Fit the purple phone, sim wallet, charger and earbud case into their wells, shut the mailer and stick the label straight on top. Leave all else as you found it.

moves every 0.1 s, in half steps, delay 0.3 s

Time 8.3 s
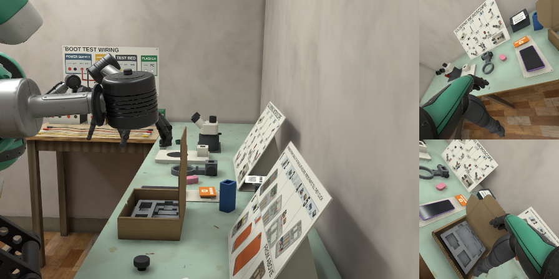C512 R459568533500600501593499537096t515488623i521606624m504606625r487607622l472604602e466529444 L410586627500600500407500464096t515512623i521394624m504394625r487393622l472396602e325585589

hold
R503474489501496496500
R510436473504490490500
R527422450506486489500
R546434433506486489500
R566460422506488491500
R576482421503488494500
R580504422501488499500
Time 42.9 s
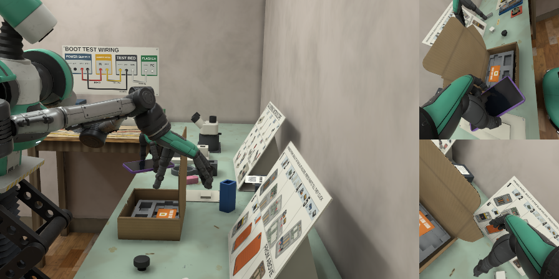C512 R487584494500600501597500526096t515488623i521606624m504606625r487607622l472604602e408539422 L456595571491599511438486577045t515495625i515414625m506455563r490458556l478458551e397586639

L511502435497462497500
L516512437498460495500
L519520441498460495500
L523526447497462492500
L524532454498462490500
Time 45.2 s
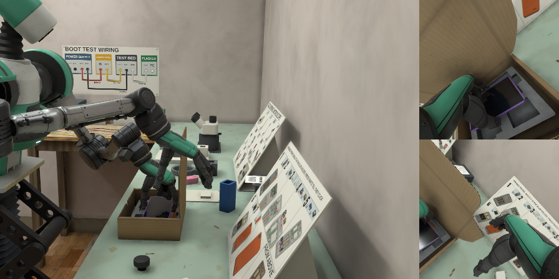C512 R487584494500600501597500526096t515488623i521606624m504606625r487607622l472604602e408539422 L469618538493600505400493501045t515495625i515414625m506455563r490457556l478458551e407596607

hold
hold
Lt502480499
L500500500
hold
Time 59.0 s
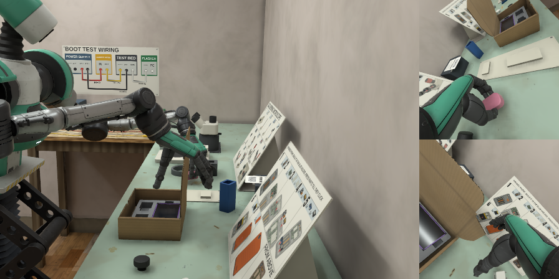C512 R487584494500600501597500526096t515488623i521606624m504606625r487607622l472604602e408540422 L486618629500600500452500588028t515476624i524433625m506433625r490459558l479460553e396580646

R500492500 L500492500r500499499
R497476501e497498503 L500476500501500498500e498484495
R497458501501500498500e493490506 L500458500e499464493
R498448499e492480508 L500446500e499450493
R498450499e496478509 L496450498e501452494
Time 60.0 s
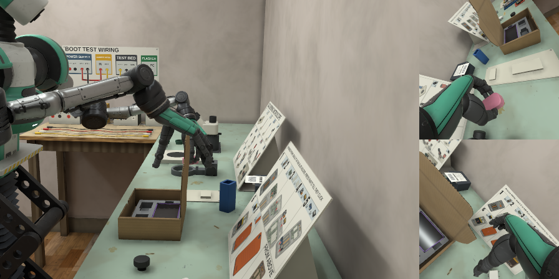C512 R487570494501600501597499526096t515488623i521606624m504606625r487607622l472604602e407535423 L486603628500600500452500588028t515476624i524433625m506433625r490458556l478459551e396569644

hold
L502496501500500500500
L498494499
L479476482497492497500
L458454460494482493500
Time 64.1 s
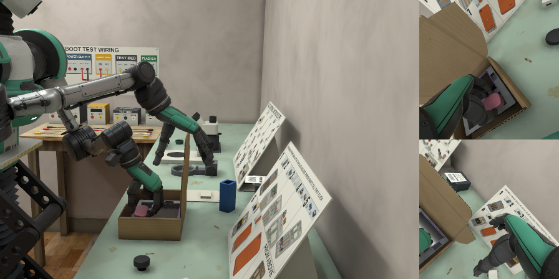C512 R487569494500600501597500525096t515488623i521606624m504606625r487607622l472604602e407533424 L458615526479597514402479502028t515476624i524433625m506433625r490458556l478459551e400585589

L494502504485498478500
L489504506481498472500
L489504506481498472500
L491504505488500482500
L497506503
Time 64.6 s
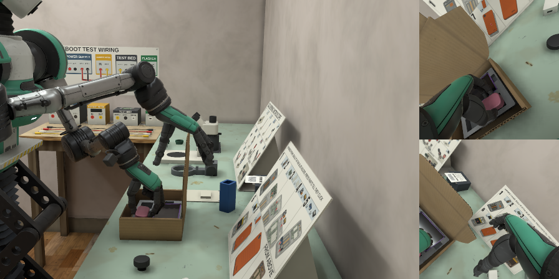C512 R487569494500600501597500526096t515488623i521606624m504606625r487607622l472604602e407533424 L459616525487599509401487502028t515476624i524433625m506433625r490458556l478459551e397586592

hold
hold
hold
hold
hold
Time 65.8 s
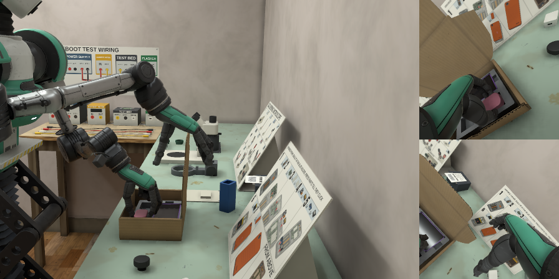C512 R487569494500600501597500525096t515488623i521606624m504606625r487607622l472604602e407533424 L458617526500600500400500502031t515478625i524431625m506432626r490458556l478459551e391588599

Lt500503500r500503503l501502503
Lt500501500i500497500m500497500r500502506l500502505
hold
Lr500500503l500500502
Lr500500502l500499503
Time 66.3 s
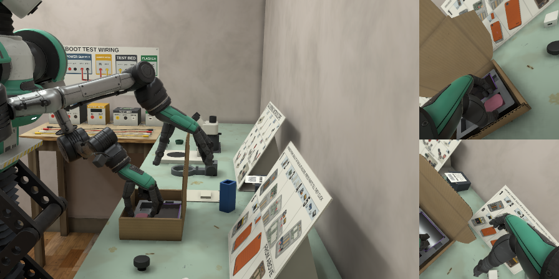C512 R487569494500600501597500525096t515488623i521606624m504606625r487607622l472604602e407533424 L458617526500600500400500502040t515481624i524426625m506426626r490460558l478460553e391588599

Lr500500502
Lr500500502
Lr500500502l501500501
Lr500500502
hold
Ll500501501
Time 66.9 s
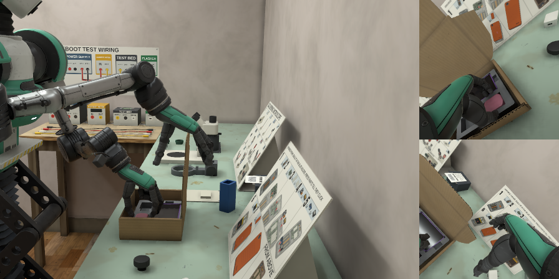C512 R487569494500600501597500525096t515488623i521606624m504606625r487607622l472604602e407533424 L458617526500600500400500502039t515481624i524426625m506426626r490460565l478460558e391588598

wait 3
R499498508506500501500
R498494521514504502500
R497488533524506506500
R495480548534508508500e504498502 Lt499501500
R492472560544512510500e504494502
R489462571555516515500e506494502
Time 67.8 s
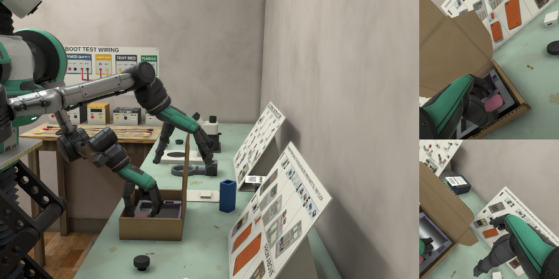C512 R487569497499600508597499524096t515488623i521606624m504606625r487607622l472604602e407534424 L458617526500600500400500502039t515480624i524426625m506426626r490460566l478461559e391588598

R487450581562518522500e506496502
R485434585571520528500e508496506
R487416586581524535500e507494505 Lt500501500
R488402584588526544500e506494502
R492386575593526553500e508494506 Lt501500500
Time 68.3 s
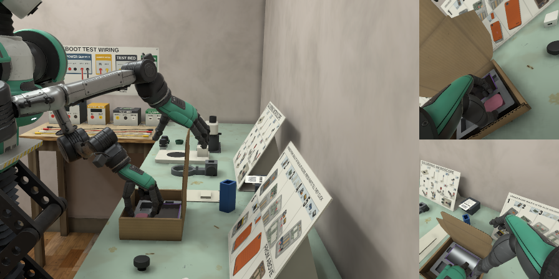C512 R484558517490585552599505512096t515488623i521606624m504606625r487607622l472604602e408533425 L458617526500600500400500502040t514481624i524426625m506426626r490460566l478461559e392589598

R497370562598526562500e508494506
R506358546604526573500e510494507
R517354527607524581500e510494507
R528356506610520589500e510492507
R539364484611516596500e510492507
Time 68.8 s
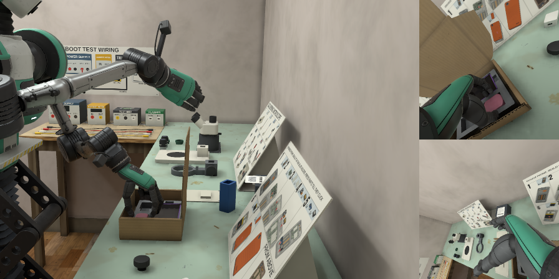C512 R482527538485512598590543509096t515488623i521606624m504606625r487607622l472604602e410531427 L458617526500600500400500502040t515481624i524426625m506426626r490460566l478461559e391588598

R553382464613512601500e510492507
R563402451616508604500
R569426440616504604500
R570456434616502604500
R568484433616500604500e509494508
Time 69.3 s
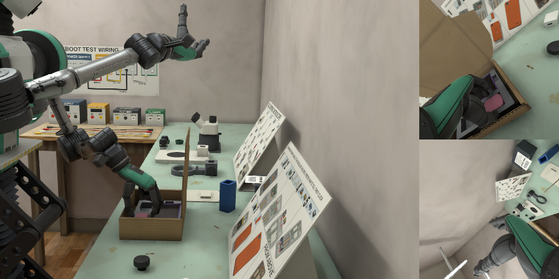C512 R493489534530427561541568561096t515488623i521606624m504606625r487607622l472604602e413529429 L458617526500600500400500502039t515480624i524426625m506426626r490460566l478461559e392589598

R563508440615500602500e512490512
R555528448615504597500e512492512
R546546454612510594500e511488509
R534560460605514589500e512486512
R524568469597520583500e515488515 Lt499501500
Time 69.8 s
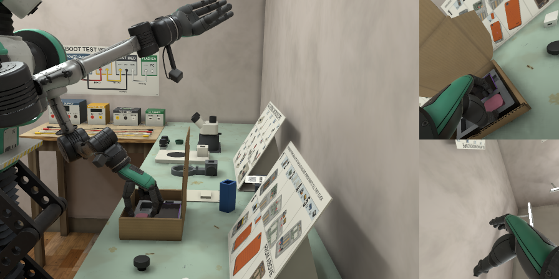C512 R513484515592462491506493600096t515488623i521606624m504606625r487607622l472604602e416526431 L458617526500600500400500502039t515480624i524426625m506426626r490460566l478461559e392588598

R510570476586526578500e515488515
R497574486572528575500e515488515
R485568494560530569500e516488518 Lt500501500
R476562500549530563500e517488521
R468554504542528555500e514488517
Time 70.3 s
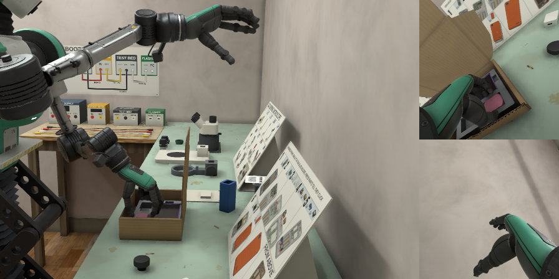C512 R519504506584550481551436558096t515488623i521606624m504606625r487607622l472604602e420523434 L458617526500600500400500502039t515480624i524426625m506426626r490460566l478461559e391588598

R465548505533524549500e512490514
R465538505527522544500e510490513
R467528505519518537500e510490513
R472520505514514528500e507492509
R479516504509510519500e503496503
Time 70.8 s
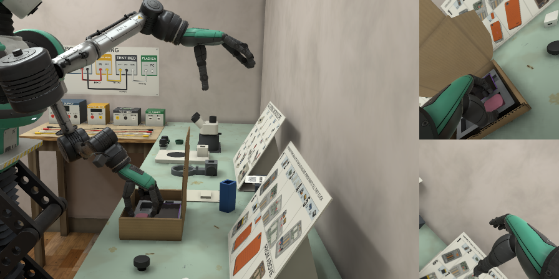C512 R511521507544590495589457517096t515488623i521606624m504606625r487607622l472604602e423520438 L458617526500600500400500502040t515481624i524426625m506426626r490460566l478461559e392589598

R486506503506506511500
R493504501
hold
R500500500499500502500
hold
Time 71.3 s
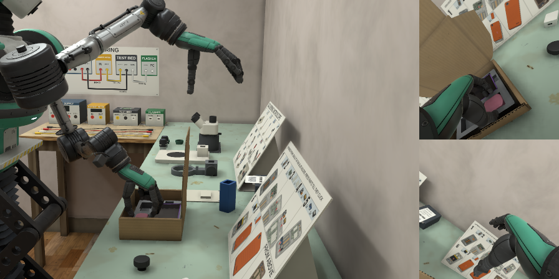C512 R504526508526597501596474504096t515488623i521606624m504606625r487607622l472604602e425519440 L458617526500600500400500502040t515481624i524426625m506426626r490460566l478461559e392588598

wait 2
Ri501500500r500487501l500497502
Ri502500500m501500500r500460494l502476507
Ri502500500m502500500r502439468l506444494
Rm502500500r503449451l507439465
Rr502475453l504461454
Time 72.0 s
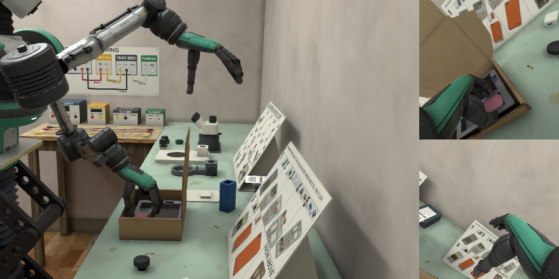C512 R504526508525597501597475504096t515488623i521606624m504606625r488604622l472604602e425519440 L458617526500600500400500502040t515481624i524426625m506426626r490460566l478461559e392588598

Rr501495474l502490464
Rl500501488 Lt501501500
R500500500t500501500i501497501m500499500r500500497l501501495 L498498499
R496524483499494502500t500506501i501490501m500493500 L498468499
R490558457500488504500t500511501i500485501m500488500r500500499 L499428502
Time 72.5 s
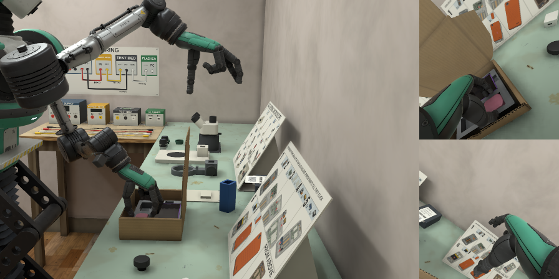C512 R504526508525597501597475504096t515488623i523606624m506606625r490540569l478538565e425519440 L458617526500600500400500502040t515481624i524426625m506426626r490460566l478461559e392588598

R486580435501484507500t500514501i500488500m500488500 L498416525500504504500e524490510
R486584431501482509500t500513500i500489500m500488500 L495434557501512509500t499500500
R488584436499480508500t500512500i500489500m500488500 L496460585501516509500
R489584441499482508500t500506500i500495500m500488500 L498480601501516507500
R487584440499482508500t500506500i500496500m500495500 L502490607500516504500
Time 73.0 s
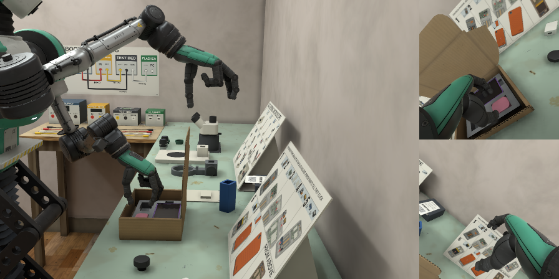C512 R503536500522597503597478511080t515498624i524591625m506596625r490540566l479539560e418524433 L457606527499600500400500503040t516481624i524426625m506426626r490460566l478461559e394587598

R486584437499482508500t500505500i500498500m500496500 L504490606500518500500
R486584435499482508500t500506500i500496500l500500499 L510488604500520496500
R487584434497482507500t500499500i500499500m500499500e459506478 L514484604499520491500
R488584436497482507500t500503500i500498500m500498500e461500479 L522480601495520487500
R487584438497482507500t499500500i500501500m500499500 L530474598493520482500
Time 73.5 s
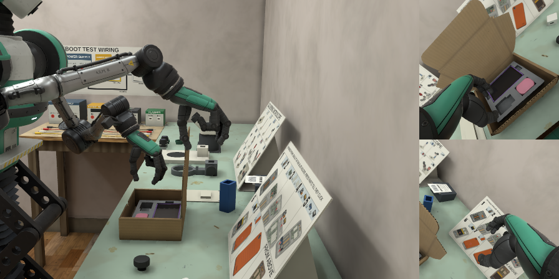C512 R499558484514599504595485528056t515511624i524582626m506582625r490540566l479539560e404530422 L457599553495600501402495518040t515481624i524426625m506426626r490460566l478461559e389585619

R487584438497482507500t500501500 L537466590492520477500
R488584436497482507500i500501500 L544458580491520475500
R489586434498484506500 L548456564488520473500
R488586436498482506500 L550456550486518472500
R486586437495482507500 L552458536484518471500
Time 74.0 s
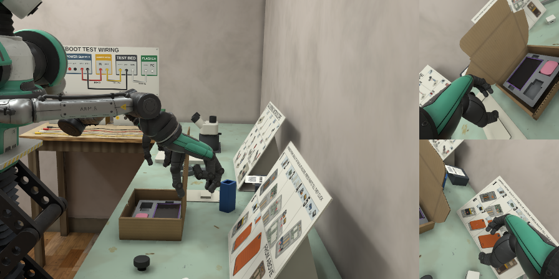C512 R496581467507600503589492544051t515514624i524580626m506580625r490540566l479539559e395531418 L464593578509600496407510536040t515481624i524426625m506426626r490460566l478461559e378574643

R487584438495482507500 L554462526484518471500
R491560455496486505500 L558474516484516471500
L559490506481516472500
L544518499479518473500
R499498502 L527544498479516473500
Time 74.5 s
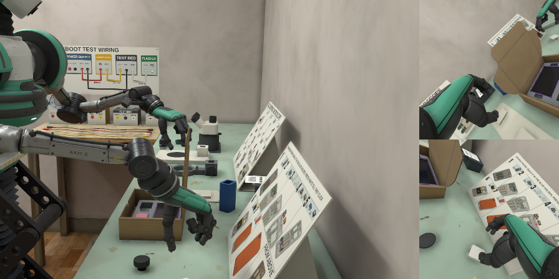C512 R492603451501600501582499558051t515514624i524580626m506580625r490540566l479539559e394536418 L478582589531593480421537549040t515481624i524426625m506426626r490460566l478461559e374565652

L511544500486510481500
L503522499
L500504500499502497500
hold
hold
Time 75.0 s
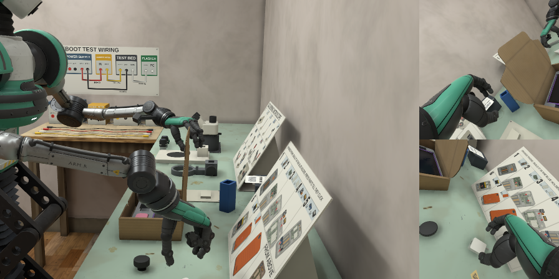C512 R492607448500600500580500560051t515514624i524580626m506580625r490540566l479539559e394538418 L489586589546580461439561551040t515481624i524426625m506426626r490460566l478461559e374569648

R505526498
R509550493
R508560492
R505550493
R501544498
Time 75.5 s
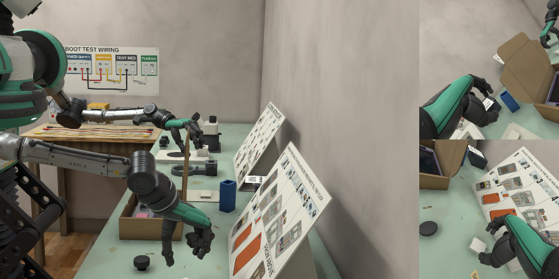C512 R492608448500600500580500560051t515514624i524580626m506580625r490540566l479539559e395538419 L489586589547579460440562551040t515481624i524426625m506426626r490460566l478461559e374570647

R500536500
R500524500
hold
R500500500
hold
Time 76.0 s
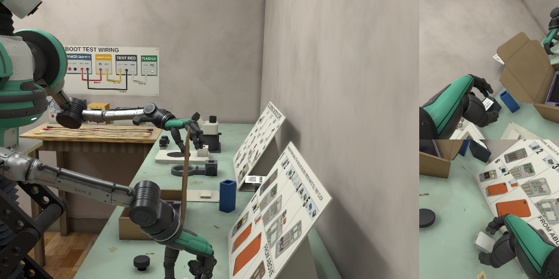C512 R493622447499600500580500560051t515514624i524580626m506580625r490540566l479539559e398544422 L489586589547579460440561551040t515481624i524426625m506426626r490460566l478461559e374570647

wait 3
Rt500505500i500495500m500495500
hold
Rt500505500i500495500m500495500
Rt500504500i500495500m500495500
Rt500504500i500494500m500495500
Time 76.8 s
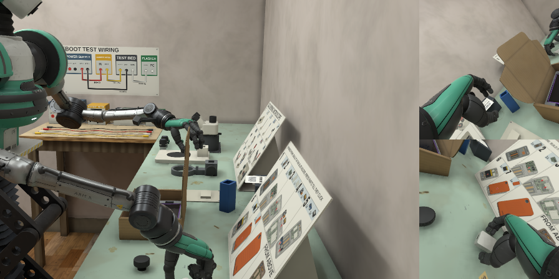C512 R493623447500600500580500560047t515516624i524578626m506578625r490540566l479539559e398545423 L489587589547579460440561551040t515481624i524426625m506426626r490460566l478461559e374570647

Rt500504500i500494500m500495500
Rt500504500i500494500m500495500
Rt500504500i500494500m500495500
Rt500499500i500499500m500498500
Rt501510498i499495498m500496498r500500499
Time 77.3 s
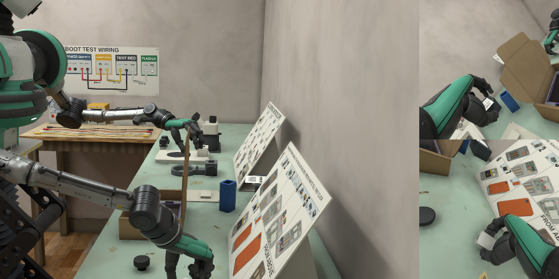C512 R493623447500600500580500560033t515522624i524570626m506570625r490540566l479539559e398545423 L489587589547579460440561551040t515481624i524426625m506426626r490460566l478461559e374570647

Rt502520495i499491497m500493497r500500497l501500498
Rt502528491i498488496m500489495
Rt502526492r500500497l501501497
Rt502526492i498487496m500488495r500500497
Rm499488496l501500497
Rr500500497l500500498
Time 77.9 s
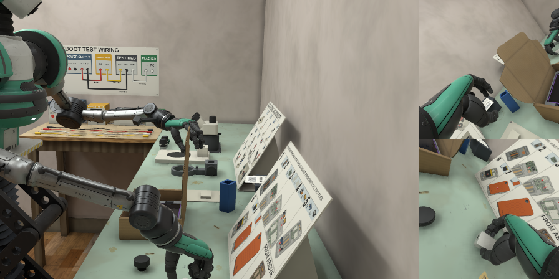C512 R493623447500600500580500560029t515524624i524567625m506568625r490540564l479539558e398545423 L489587589547579460440561551040t515481624i524426625m506426626r490460566l478461559e374570647

hold
R497476501r500501497l500500498e495482491
R491436505501502498500e482462477
R477412518499506497500r500501498l500501498
R455420539498510499500 L498498499
